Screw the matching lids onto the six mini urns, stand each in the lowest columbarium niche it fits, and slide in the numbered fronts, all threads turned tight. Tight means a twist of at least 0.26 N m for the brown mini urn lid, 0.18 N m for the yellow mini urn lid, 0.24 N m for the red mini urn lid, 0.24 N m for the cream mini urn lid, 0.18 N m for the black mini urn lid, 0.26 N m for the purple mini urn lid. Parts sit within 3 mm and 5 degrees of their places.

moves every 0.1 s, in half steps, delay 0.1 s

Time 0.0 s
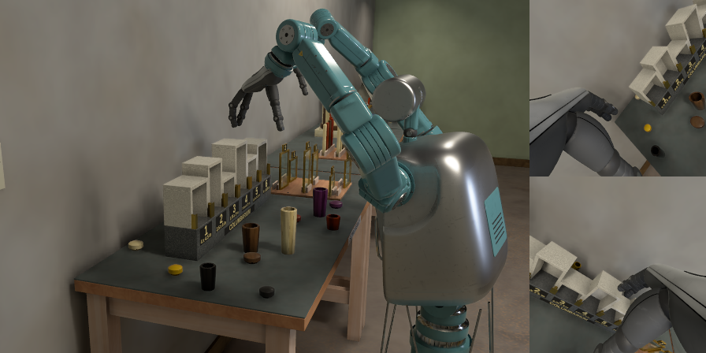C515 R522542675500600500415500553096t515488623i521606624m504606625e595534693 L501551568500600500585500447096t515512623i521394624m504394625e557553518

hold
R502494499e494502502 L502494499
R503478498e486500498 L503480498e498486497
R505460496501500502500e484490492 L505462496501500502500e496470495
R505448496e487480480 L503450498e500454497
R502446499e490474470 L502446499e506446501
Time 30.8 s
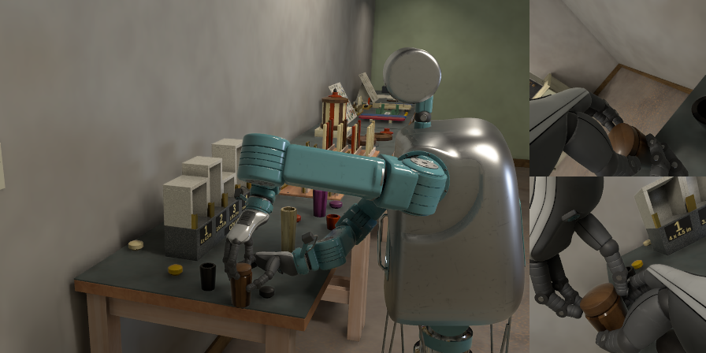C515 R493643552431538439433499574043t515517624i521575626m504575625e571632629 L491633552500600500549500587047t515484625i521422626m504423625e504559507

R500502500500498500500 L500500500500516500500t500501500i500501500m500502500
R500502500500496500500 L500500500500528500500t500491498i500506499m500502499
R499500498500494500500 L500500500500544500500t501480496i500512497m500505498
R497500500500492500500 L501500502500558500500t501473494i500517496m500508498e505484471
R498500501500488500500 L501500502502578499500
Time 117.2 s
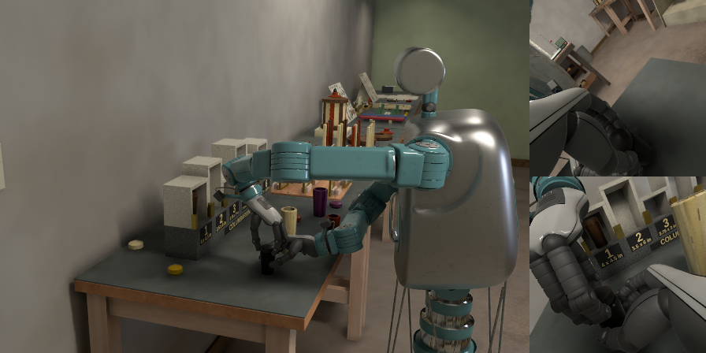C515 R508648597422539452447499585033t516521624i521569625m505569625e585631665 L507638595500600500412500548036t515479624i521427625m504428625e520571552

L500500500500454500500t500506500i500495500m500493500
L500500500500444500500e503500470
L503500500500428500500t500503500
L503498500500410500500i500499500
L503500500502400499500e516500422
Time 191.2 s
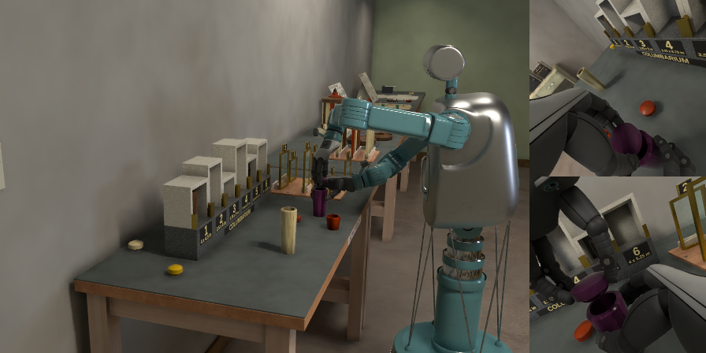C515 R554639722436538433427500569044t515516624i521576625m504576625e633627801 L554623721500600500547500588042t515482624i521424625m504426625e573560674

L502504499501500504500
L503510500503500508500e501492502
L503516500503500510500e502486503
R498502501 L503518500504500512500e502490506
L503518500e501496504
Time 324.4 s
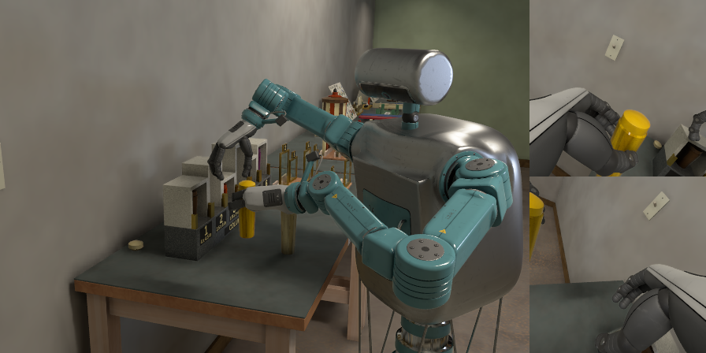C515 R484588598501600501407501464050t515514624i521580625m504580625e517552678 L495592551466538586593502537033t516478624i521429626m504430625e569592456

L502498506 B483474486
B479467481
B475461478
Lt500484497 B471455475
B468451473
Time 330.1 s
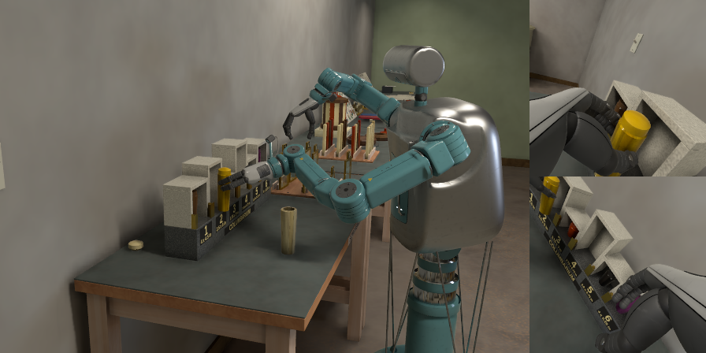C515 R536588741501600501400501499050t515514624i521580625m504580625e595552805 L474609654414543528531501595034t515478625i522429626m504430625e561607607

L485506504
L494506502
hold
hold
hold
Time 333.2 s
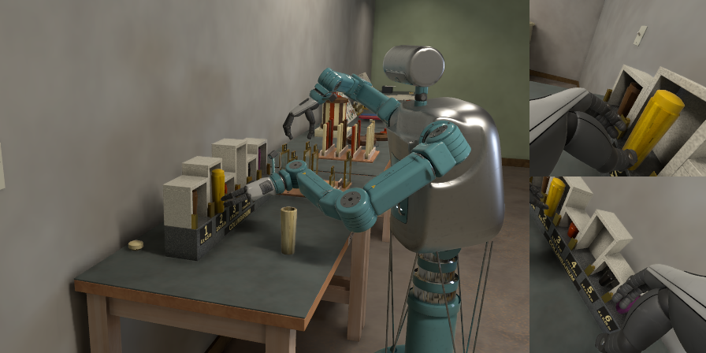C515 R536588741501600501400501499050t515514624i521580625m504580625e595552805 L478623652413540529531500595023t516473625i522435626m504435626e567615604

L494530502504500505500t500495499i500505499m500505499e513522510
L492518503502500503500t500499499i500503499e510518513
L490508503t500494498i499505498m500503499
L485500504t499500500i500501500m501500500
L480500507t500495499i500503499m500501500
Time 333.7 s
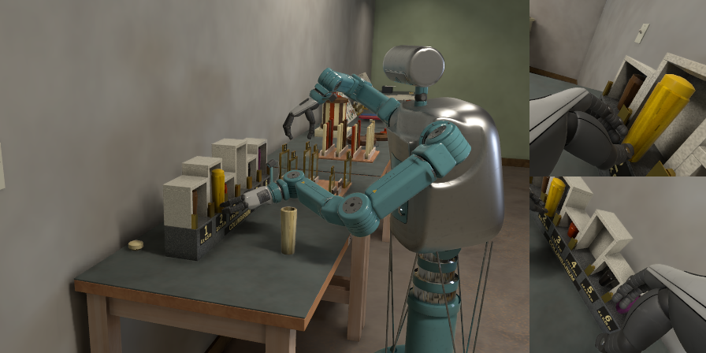C515 R536588741501600501400501499050t515514624i521580625m504580625e595552805 L475627653412537529531500595010t515466623i521442625m504440625e568618606

L477498510t500496499
L476498508t501494498i500504499m500502499
L481500505t500498500i500501500m500501500
L488500504
Lt500501500i500499500
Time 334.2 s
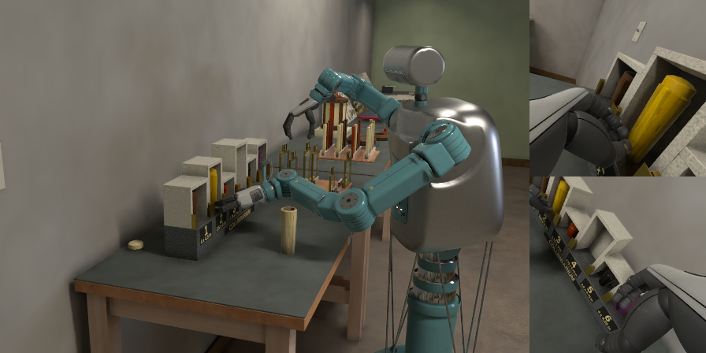C515 R536588741501600501400501499050t515514624i521580625m504580625e595552805 L470627655412537529531500595005t516462623i521444624m504441625e566616610

Lt499505502i500495502m500498501
Li500496501
hold
Lt500501500
L497500500
L494500502
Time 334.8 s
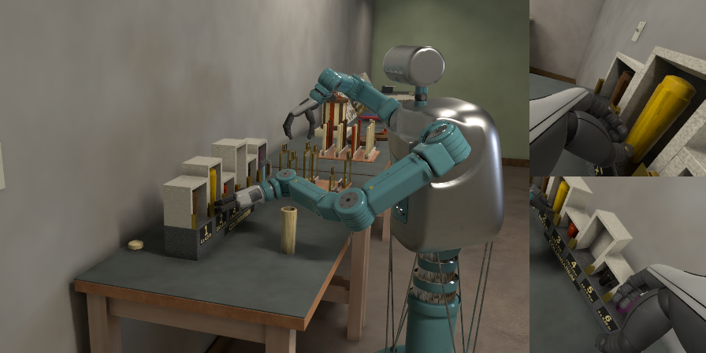C515 R536588741501600501400501499050t515514624i521580625m504580625e595552805 L470627655412537529532500595012t515467625i521440625m504439626e566616611

L494500502
hold
hold
L498500501
L496500501
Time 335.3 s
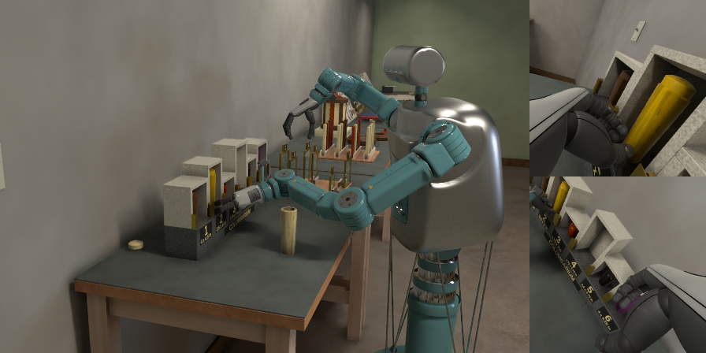C515 R536588741501600501400501499050t515514624i521580625m504580625e595552805 L469627655412537529532500595012t515467624i521440625m504439626e566616611

L492500503
L490500503
hold
Lm500499500
L496500498500500500500m500498500
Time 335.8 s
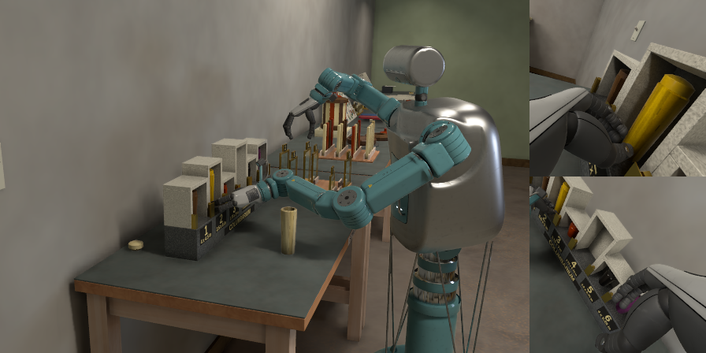C515 R536588741501600501400501499050t515514624i521580625m504580625e595552805 L467627656412538529531500595011t515467624i521440625m504441624e565615613

hold
Lm500497501
L494500499
L492500499m500496501
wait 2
L490502497m500495502
L489502496
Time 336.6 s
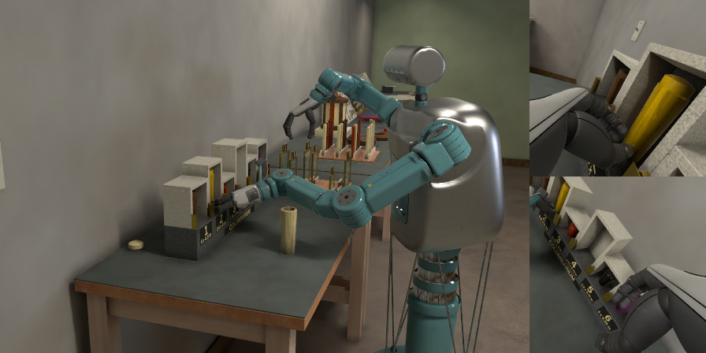C515 R536588741501600501400501499050t515514624i521580625m504580625e595552805 L467627656412538528531500595011t515467624i521440625m504442624e565615613

Lm500494502
hold
Lm500493502
hold
Lm500492502
L497500492
L507498490
L530494480m500492502
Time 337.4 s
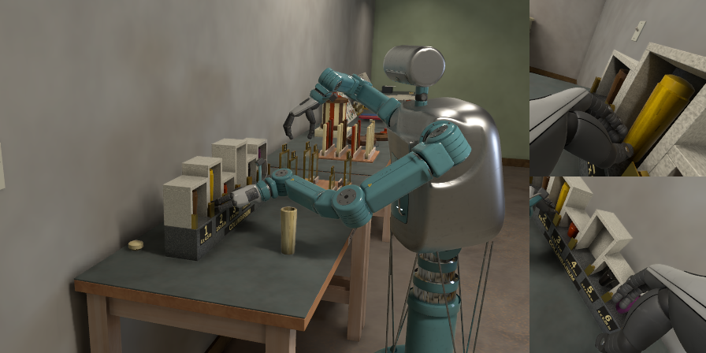C515 R536588741501600501400501499050t515514624i521580625m504580625e595552805 L467627656412538528530500595012t515467624i521440625m504441625e565615614

L558488471m500493502
L570474464e522514433
L566454457m500504499
L554438449m500506499
L543426444
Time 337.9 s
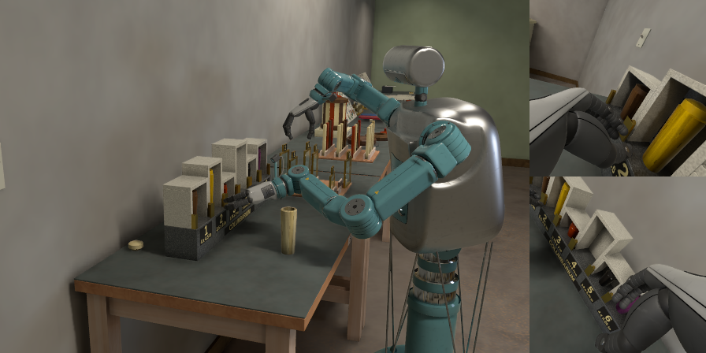C515 R536588741501600501400501499050t515514624i521580625m504580625e595552805 L482619647412537529531500595014t515467624i521440625m504435626e570618597

L533422444m500503499e503474445
L528426448e501470449
L524440459e502476460
L518458471
L509476483
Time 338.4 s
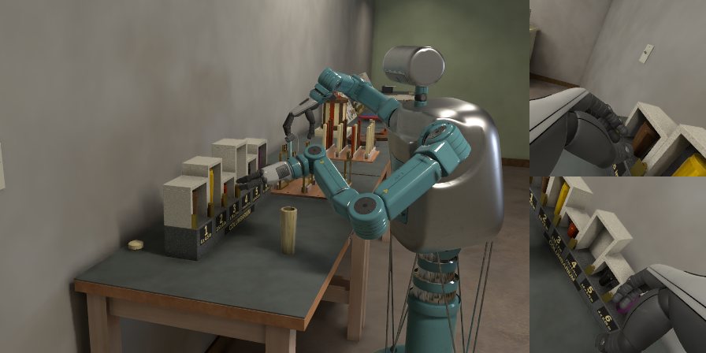C515 R536588741501600501400501499050t515514624i521580625m504580625e595552805 L490602636412537529531500595012t515467624i521440625m504440625e571612587

hold
hold
hold
B500501498
B499504493
B497509486
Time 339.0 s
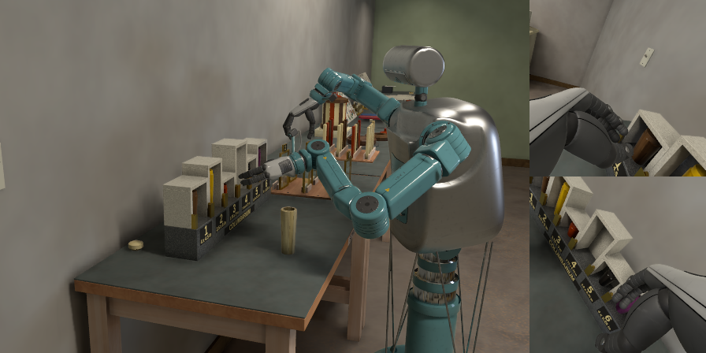C515 R536588741501600501400501499050t515514624i521580625m504580625e596552805 L491599634412537529532500595012t515467624i521440625m504440625e571611585

B495514479
B494519472
B493523464
B492527457
B491532452
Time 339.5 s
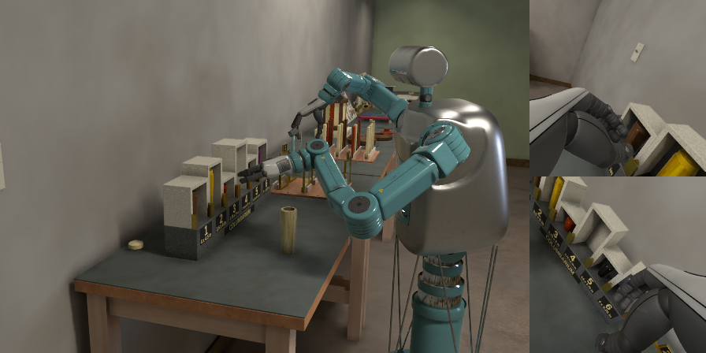C515 R546588743501600501400501510050t515514624i521580625m504580625e615552799 L490600641416538538541500591012t515467624i521440625m504440625e564611584

B490536446
B489539441
B489542436
B489544431
B488547427
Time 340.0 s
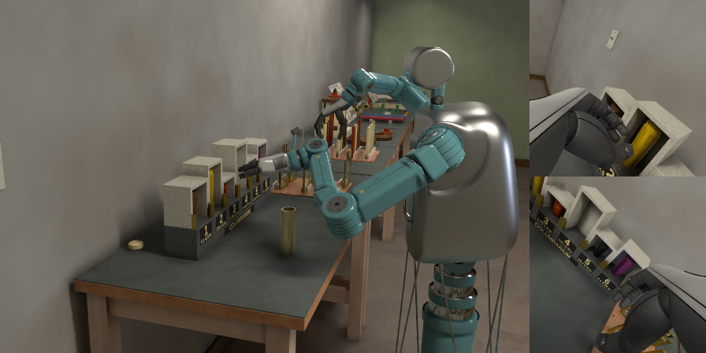C515 R568588743501600500405501532050t515514624i521580625m504580625e649552781 L490599656426537556561500579012t515467624i521440625m504440625e549611584

B487549424
B487551422
B487553420
B486554419
B486553418
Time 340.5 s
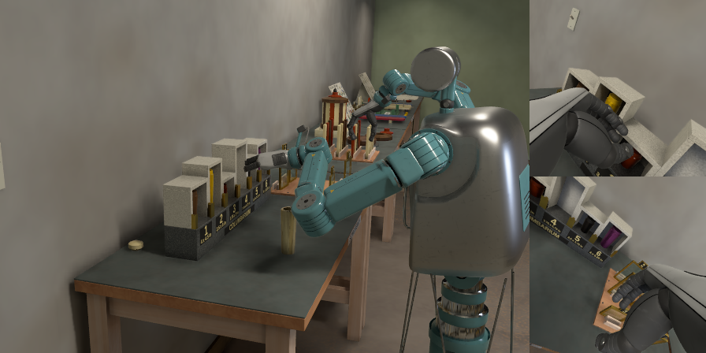C515 R596588735501600500419501558050t515514624i521580625m504580625e685552747 L496599675446538576582500558012t515467624i521440625m504440625e531611589

B487553418
B487553419
B487552420
B487551422
B487549425
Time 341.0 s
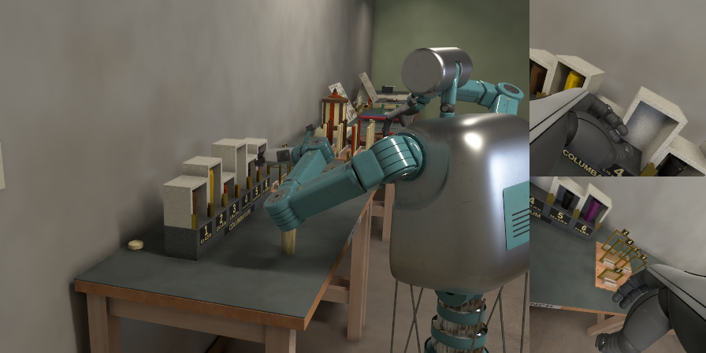C515 R622588718501600500441501581050t515514624i521580625m504580625e710552703 L508599693472537589595500530012t515467624i521440625m504440625e515611600

B488547429
B489544432
B489541437
B489537442
B490534447
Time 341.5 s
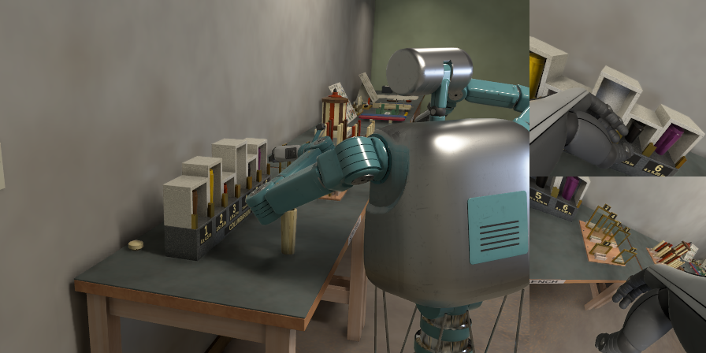C515 R638588699501600499464501593050t515514624i521580625m504580625e720552663 L522600704496537593600500504012t515467624i521440625m504440625e504611613

B492530453
B493526460
B493522467
B494517473
B496513480
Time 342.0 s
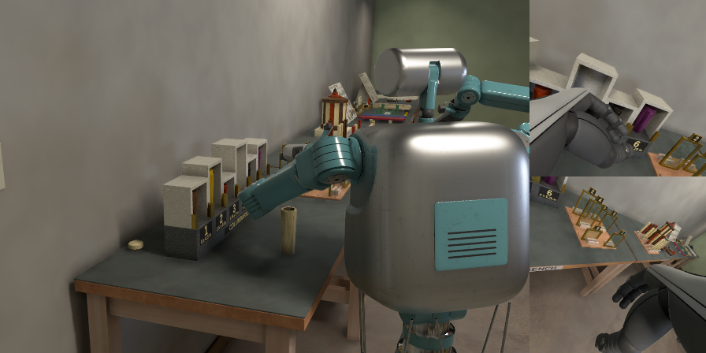C515 R646588685501600499479501598050t515514624i521580625m504580625e720552639 L532599709511537592599500488012t515467624i521440625m504440625e500611621

B498508487
hold
hold
hold
hold
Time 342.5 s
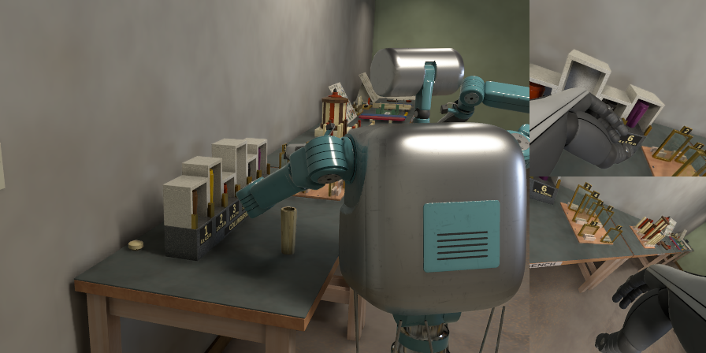C515 R647588683501600499482501598050t515514624i521580625m504580625e720552635 L534599710514537592599500485012t515467624i521440625m504440625e500611622

hold
L491490494497504502500t500505500i500494500m500494500
L479476486495508506500t500511500i500488500m500489500
L459456473490514510500t500516500i500484500m500484500
L444440463485522514500t500518500i500483500m500483500
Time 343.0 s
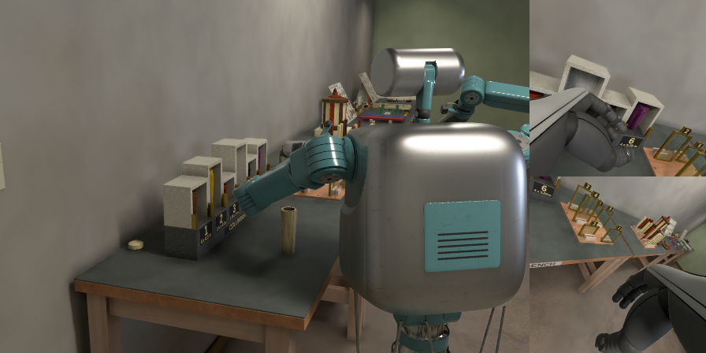C515 R647588683501600499482501598050t515514624i521580625m504580625e720552635 L531596707517541590598502481027t515474624i521432625m504432625e497610621

L430430455482526519500i500488500e415434449
L425428452480528520500e417426438
L424430453480528520500e424428427
L421436452481528517500m500499500
L418448452479528519500
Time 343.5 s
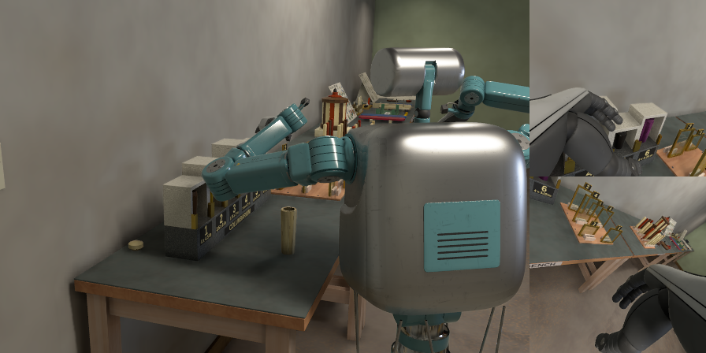C515 R647588683501600499482501598050t515514624i521580625m504580625e720552635 L510578693529560574588513455057t515489624i521417625m504417625e474591602

L416456453479528519500
L414464453479528519500
L411472452479528519500
L408480452480528520500
L408488452482528519500
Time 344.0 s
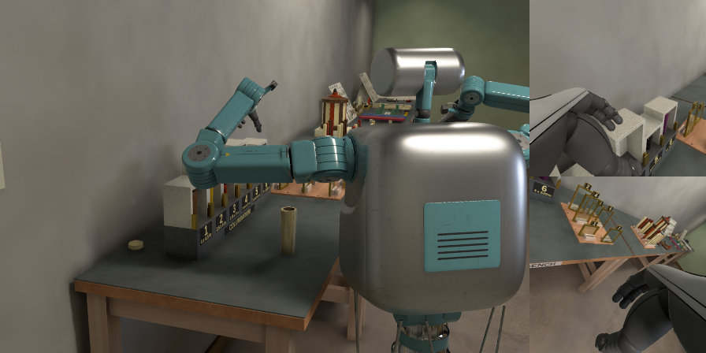C515 R647588683501600499482501598050t515514624i521580625m504580625e720552635 L487569680534578553571516431057t515490624i521417625m504417625e466578581

L407496451480528520500
L407504451480530520500
L408516449480528520500
L408524449481528522500
L410534448484526522500
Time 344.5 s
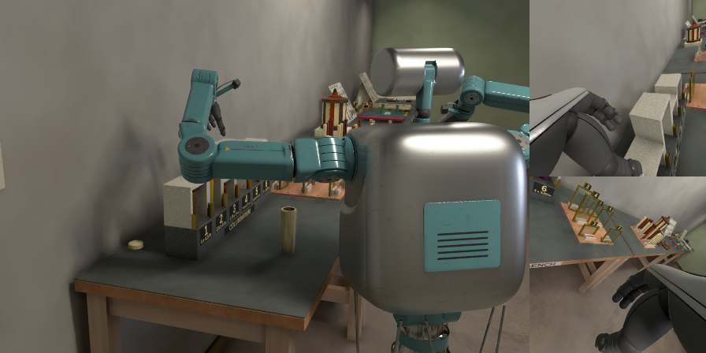C515 R647588683501600499482501598050t515514624i521580625m504580625e720552635 L463572665530591530548513413057t515490624i521417625m504417625e466572569

L411542450486526521500
L414548450486524521500
L417554450486522521500
L422560451486522521500
L427566450487522520500
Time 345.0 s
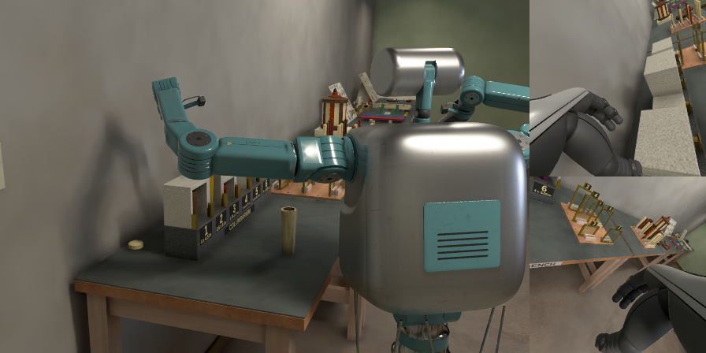C515 R647588683501600499482501598050t515514624i521580625m504580625e720552635 L440585651517598513526509404057t515490624i521417625m504417625e466568562

L431572452489520519500
L434574453492516519500
L440580455493516520500
L445584454493514520500
L448588455495514519500
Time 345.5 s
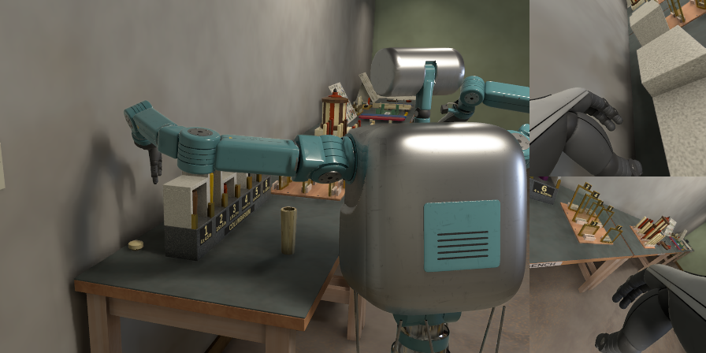C515 R647588683501600499482501598050t515514624i521580625m504580625e720552635 L423605638502600504510504401057t515490624i521417625m504417625e467565558

L450592455496514518500
L453592455496512518500
L457592457496510518500
L460590458498510517500
L464584462497510515500
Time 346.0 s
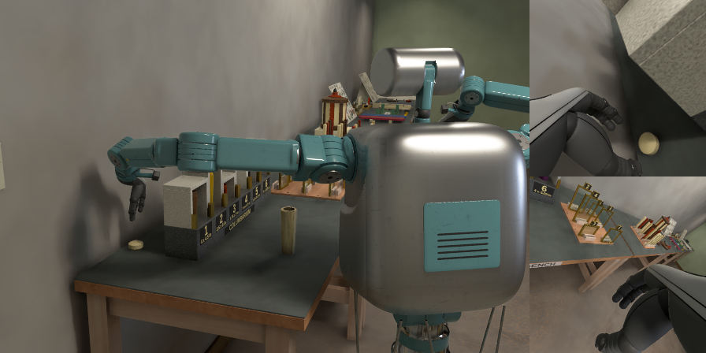C515 R647588683501600499482501598050t515514624i521580625m504580625e720552635 L411630626487599502499501400057t515490624i521417625m504417625e467567557

L473562471497508512500
L484540482499504508500
L493518490
L498506497
hold
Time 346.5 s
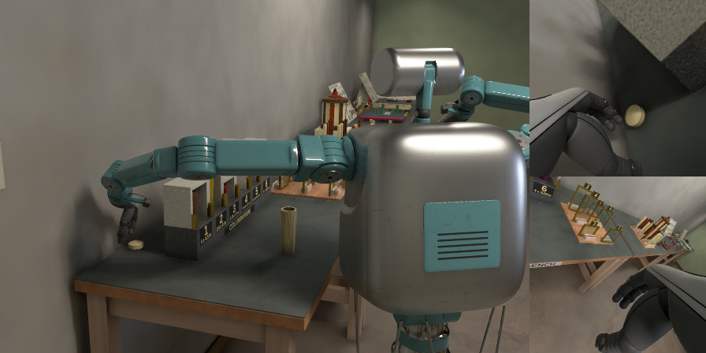C515 R647588683501600499482501598050t515514624i521580625m504580625e720552635 L406639621480598501495500400057t515490624i521417625m504417625e467570559

hold
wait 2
L503500510
L507500522500502500500
L515500539
L520500553
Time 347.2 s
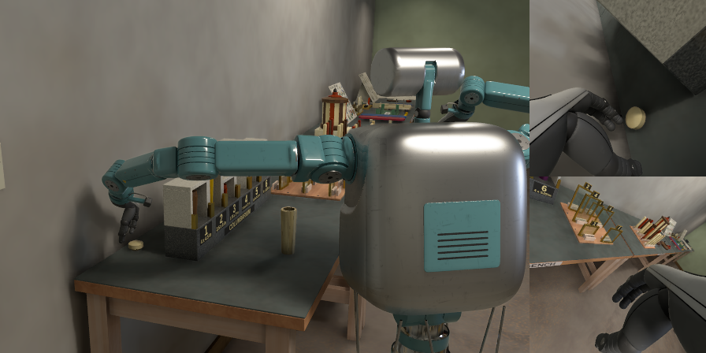C515 R647588683501600499482501598050t515514624i521580625m504580625e720552635 L407639624480598501494500400057t515490624i521417625m504417625e466571560

L520504555
L518510549
L509516531
L504520512
L501514502
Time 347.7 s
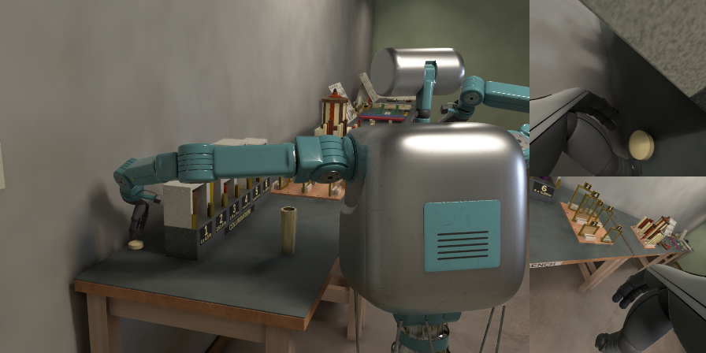C515 R647588683501600499482501598050t515514624i521580625m504580625e720552635 L411642636480598501494500400057t515490624i521417625m504417625e466575565

hold
hold
hold
L500508500
L500518500
L500530500
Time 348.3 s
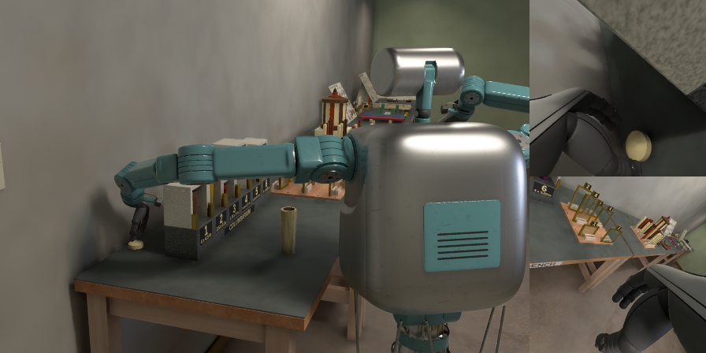C515 R647588683501600499482501598050t515514624i521580625m504580625e720552635 L411644636480598501494500400057t515490624i521417625m504417625e466576565

L497534500
L500532500
L500522500
L500512500
hold
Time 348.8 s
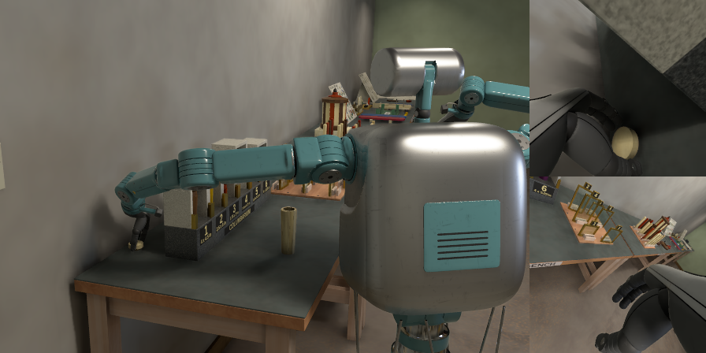C515 R647588683501600499482501598050t515514624i521580625m504580625e720552635 L411651636480598501494500400057t515490624i521417625m504417625e466579567

hold
hold
Lt500494500i500505500m500505500
hold
Li500505500m500505500
Lt500496500i500505500m500505500
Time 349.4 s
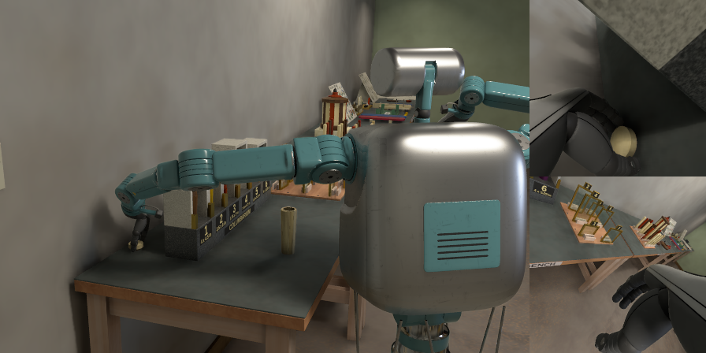C515 R647588683501600499482501598050t515514624i521580625m504580625e720552635 L411652636480598501494500400048t515484624i521422625m504422625e466579567

Lt500496500i500505500m500505500
Lt500496500i500505500m500505500
Lt500496500i500505500m500505500
L500498500t500501500i500504500m500505500
L500486500t500497500i500501500m500501500
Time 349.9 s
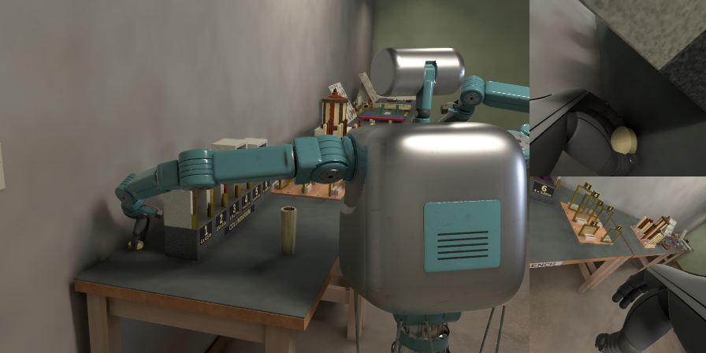C515 R647588683501600499482501598050t515514624i521580625m504580625e720552635 L411652636480598501494500400039t515482625i521428625m504428626e466579567

L499470496t501490498i500504499m500501499
L493460480t501483497i499507499m500502499
L487458460t501484496i499508498m500504498
L483468442500502500500t501484497i499511498m500507498
L485474438
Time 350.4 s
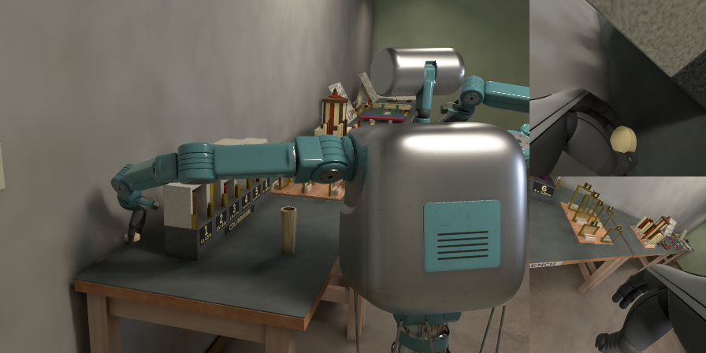C515 R647588683501600499482501598050t515514624i521580625m504580625e720552635 L409643629480598501494500400036t515479624i521428625m504427625e466573562

L501460459502504499500
L519436485503508498500
L534414504506510498500e511466461
L543404513506512498500e512466463
L546402518506512495500
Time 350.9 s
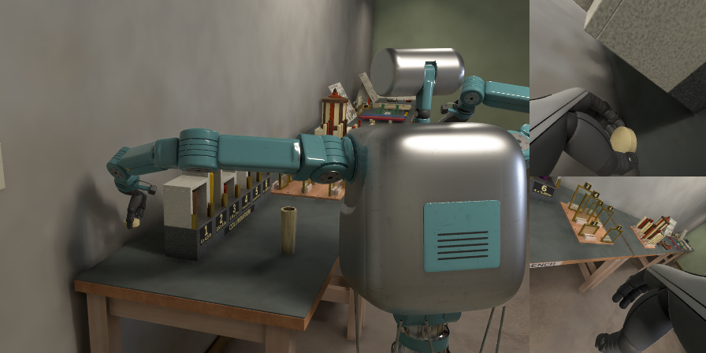C515 R647588683501600499482501598050t515514624i521580625m504580625e720552635 L414625625481598506487504401036t515480624i521429625m504428625e469563552

L549402518506514495500
L552404518508514497500
L553404520509514496500
L557408522511516494500
L564414524514518495500
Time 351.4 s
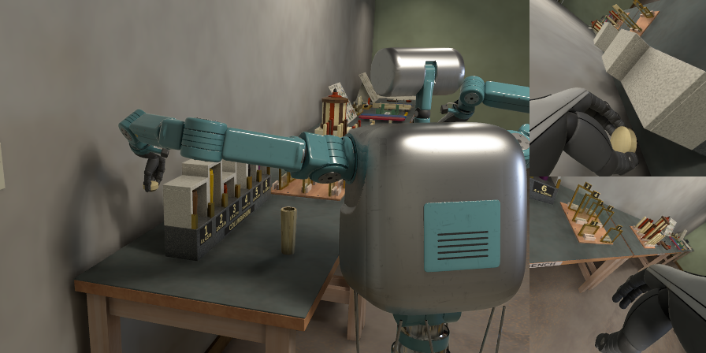C515 R647588683501600499482501598050t515514624i521580625m504580625e720552635 L428600631486598516474512404036t515480624i521429625m504428625e472556547

L571422526515520496500
L580432529516524495500
L588448533518526494500e504498492
L594464537519528495500
L598484539520530497500
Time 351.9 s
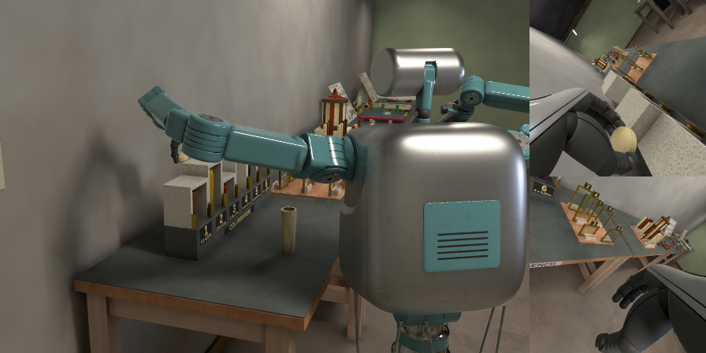C515 R647588683501600499482501598050t515514624i521580625m504580625e720552635 L448584639493595530458525413036t515480624i521429625m504428625e473555544

L599500540520530497500
L597518541519530498500
L594532541516528501500
L590548542512526503500
L584558541509526506500
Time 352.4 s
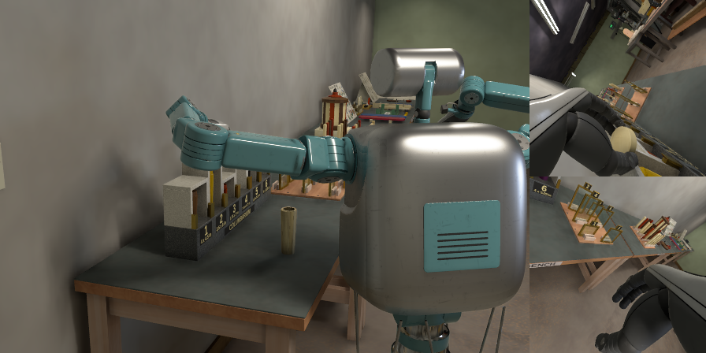C515 R647588683501600499482501598050t515514624i521580625m504580625e720552635 L476589651504588546435538434036t515480624i521429625m504428625e471561546

L580566542506524505500
L577570542503522508500
L574572541500522510500t500484497m501506499
L572574541499522511500
L567578542494520512500
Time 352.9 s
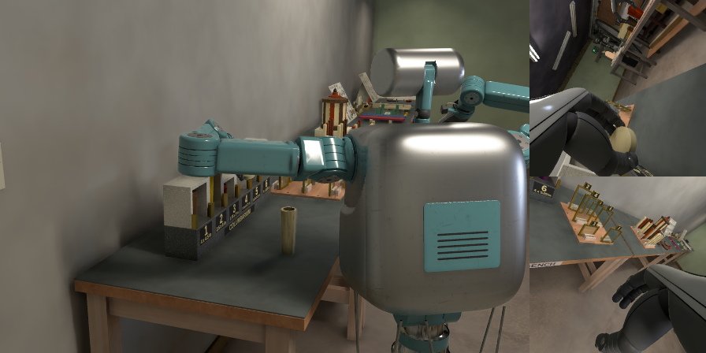C515 R647588683501600499482501598050t515514624i521580625m504580625e720552635 L496607663507588547420533450036t514480624i521429625m504428625e467569560

L566578543490520513500
L565578546485518514500
L564580547482518516500
L562580548477518520500
L559578548475518519500
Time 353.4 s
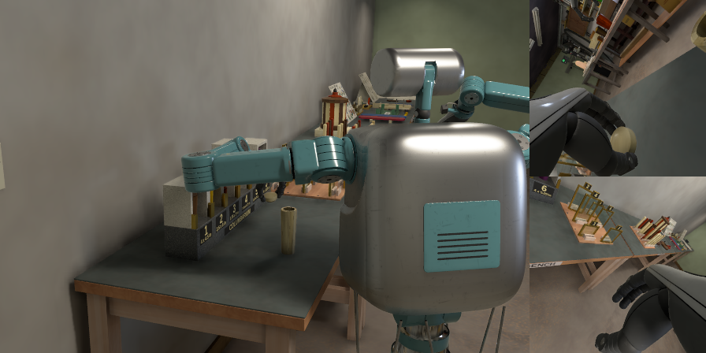C515 R647588683501600499482501598050t515514624i521580625m504580625e720552635 L513629675502595533409515462036t514480624i521429625m504428625e468586585

L551578544476516518500
L542578536481512515500
L526562521489506509500
L510542507
L500522500
